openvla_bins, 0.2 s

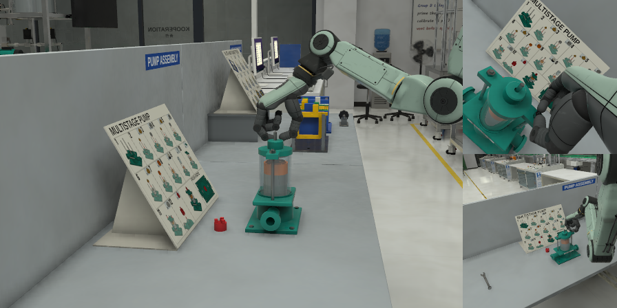R 113 -30 1462, 1 98 20, -100 1 0, 0, tips 22 42 129, 25 68 132, 8 53 85, -13 50 75. Base. Camera 448, -1 -98 -20

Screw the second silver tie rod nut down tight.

128 128 128 128 128 128 11 127 121 130 127 137 130 128 128 128 128 128 128 128 128 128
